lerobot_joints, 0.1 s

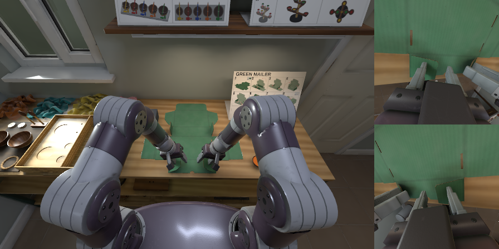R joints -5 12 48 102 57 23 -47, 372 -86 46, 4 33 -94, -1 -94 -34, 50. L joints -14 12 50 98 57 23 -40, 373 37 46, 3 -34 -94, -2 -94 34, 50. Torso joints 656. Base. Head 0 50. Camera 20 0 748, 64 0 -77, 0 -100 0
{"right_j1.pos": -5.4, "right_j2.pos": 11.5, "right_j3.pos": 48.5, "right_j4.pos": 102.2, "right_j5.pos": 56.7, "right_j6.pos": 23.2, "right_j7.pos": -47.2, "right_grip.pos": 53, "left_j1.pos": -14.0, "left_j2.pos": 12.0, "left_j3.pos": 49.7, "left_j4.pos": 98.3, "left_j5.pos": 56.7, "left_j6.pos": 22.8, "left_j7.pos": -40.0, "left_grip.pos": 53, "t1.pos": 656.1, "forward.pos": 0.0, "left.pos": 0.0, "turn_left.pos": 0.0, "pan.pos": 0.0, "tilt.pos": 49.9}

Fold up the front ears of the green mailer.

{"right_j1.pos": -5.1, "right_j2.pos": 12.0, "right_j3.pos": 51.7, "right_j4.pos": 99.8, "right_j5.pos": 59.6, "right_j6.pos": 22.6, "right_j7.pos": -50.5, "right_grip.pos": 54, "left_j1.pos": -13.6, "left_j2.pos": 12.3, "left_j3.pos": 53.1, "left_j4.pos": 96.0, "left_j5.pos": 59.7, "left_j6.pos": 22.2, "left_j7.pos": -43.6, "left_grip.pos": 53, "t1.pos": 656.3, "forward.pos": 0.1, "left.pos": 0.0, "turn_left.pos": 0.0, "pan.pos": 0.0, "tilt.pos": 49.9}
